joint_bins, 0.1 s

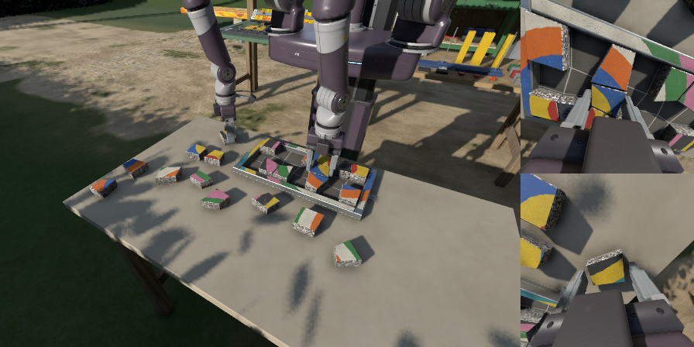R joints 30 40 55 101 -1 -16 18, 248 -298 833, 0 0 -100, -73 -68 0, 77. L joints -28 56 24 115 0 -15 37, 289 66 841, 0 0 -100, 15 -99 0, 57. Torso joints 830. Base. Camera 890 214 1322, -66 -39 -64, -51 86 -1

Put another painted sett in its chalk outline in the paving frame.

128 128 128 128 128 128 128 209 128 128 128 128 128 128 128 117 128 128 128 128
